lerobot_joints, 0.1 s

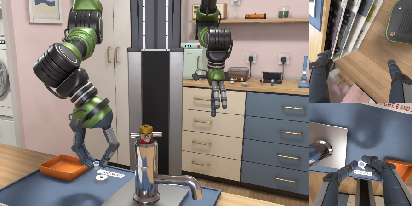R joints -3 27 56 42 -79 95, 617 -115 86, -4 4 -100, -14 -99 -3, 10, tips 0 -14 145, 12 11 147, -12 16 147. L joints 0 -39 129 0 -104 0, 254 220 121, 44 0 -90, -90 0 -44, 126, tips 0 75 145, 12 -74 147, -12 -74 147. Torso joints 816. Base. Camera 1268 41 375, -97 -3 -22, -3 100 0
{"right_j1.pos": -2.9, "right_j2.pos": 26.6, "right_j3.pos": 55.7, "right_j4.pos": 42.2, "right_j5.pos": -79.2, "right_j6.pos": 94.7, "right_grip.pos": 8, "right_thumb_x.pos": 0.0, "right_thumb_y.pos": -13.9, "right_thumb_z.pos": 145.5, "right_index_x.pos": 11.5, "right_index_y.pos": 11.4, "right_index_z.pos": 146.8, "right_middle_x.pos": -11.5, "right_middle_y.pos": 15.6, "right_middle_z.pos": 146.9, "left_j1.pos": -0.2, "left_j2.pos": -38.6, "left_j3.pos": 128.5, "left_j4.pos": 0.1, "left_j5.pos": -103.8, "left_j6.pos": 0.2, "left_grip.pos": 100, "left_thumb_x.pos": 0.0, "left_thumb_y.pos": 75.2, "left_thumb_z.pos": 145.4, "left_index_x.pos": 11.5, "left_index_y.pos": -74.1, "left_index_z.pos": 146.5, "left_middle_x.pos": -11.5, "left_middle_y.pos": -74.1, "left_middle_z.pos": 146.5, "t1.pos": 816.2, "forward.pos": 0.0, "left.pos": 0.0, "turn_left.pos": 0.0}

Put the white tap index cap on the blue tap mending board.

{"right_j1.pos": -2.8, "right_j2.pos": 30.1, "right_j3.pos": 41.8, "right_j4.pos": 44.0, "right_j5.pos": -71.3, "right_j6.pos": 87.1, "right_grip.pos": 0, "right_thumb_x.pos": 0.0, "right_thumb_y.pos": -7.6, "right_thumb_z.pos": 143.1, "right_index_x.pos": 11.5, "right_index_y.pos": 6.6, "right_index_z.pos": 144.5, "right_middle_x.pos": -11.5, "right_middle_y.pos": 10.0, "right_middle_z.pos": 145.2, "left_j1.pos": -0.2, "left_j2.pos": -38.7, "left_j3.pos": 128.6, "left_j4.pos": 0.1, "left_j5.pos": -103.8, "left_j6.pos": 0.2, "left_grip.pos": 100, "left_thumb_x.pos": 0.0, "left_thumb_y.pos": 75.2, "left_thumb_z.pos": 145.4, "left_index_x.pos": 11.5, "left_index_y.pos": -74.1, "left_index_z.pos": 146.5, "left_middle_x.pos": -11.5, "left_middle_y.pos": -74.1, "left_middle_z.pos": 146.5, "t1.pos": 816.3, "forward.pos": 0.0, "left.pos": 0.0, "turn_left.pos": 0.0}
